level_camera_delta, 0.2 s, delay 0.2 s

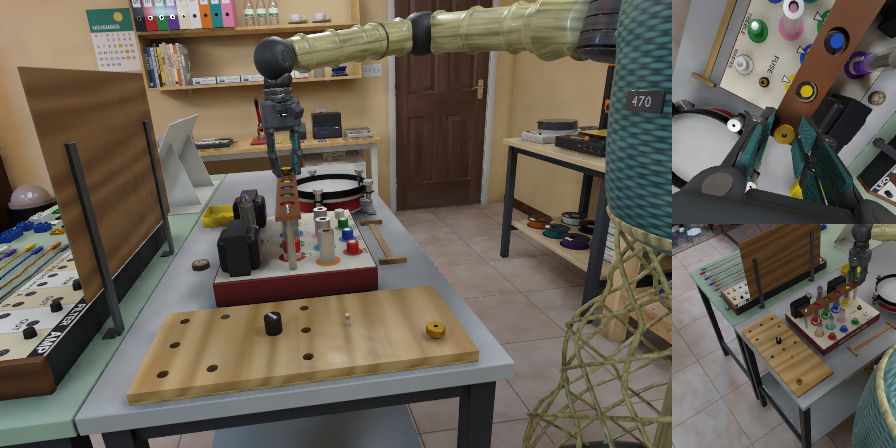R -126 185 942, 1 100 0, -95 1 -32, 33. Base. Camera 361, -2 33 94, 100 6 0

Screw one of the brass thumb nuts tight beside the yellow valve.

R500500500499407500500
